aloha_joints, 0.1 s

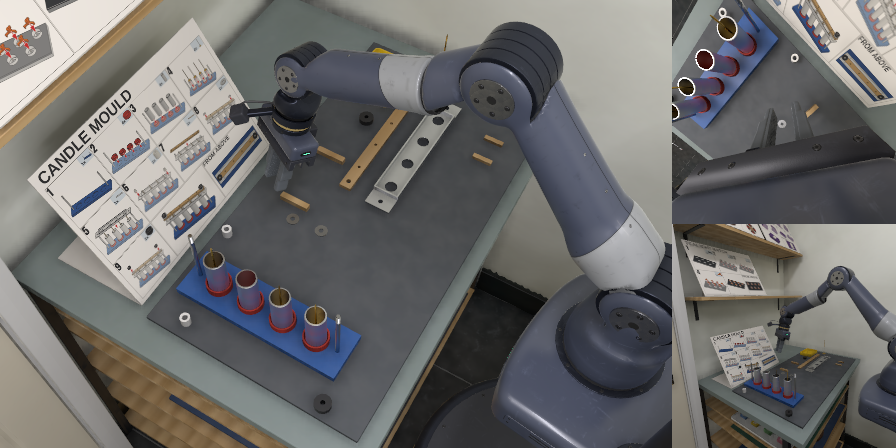R joints -4 51 62 16 61 110, 643 97 172, 10 25 -96, 92 -38 0, 24. Torso joints 588. Base. Camera 102 642 1166, 34 -44 -83, -79 -62 1
[-0.073, 0.888, 1.083, 0.276, 1.066, 1.913, 0.22, 0.588, 0.000, 0.000, 0.000]

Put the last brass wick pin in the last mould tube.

[0.014, 0.864, 1.132, 0.268, 1.026, 1.952, 0.22, 0.588, 0.000, 0.000, 0.000]
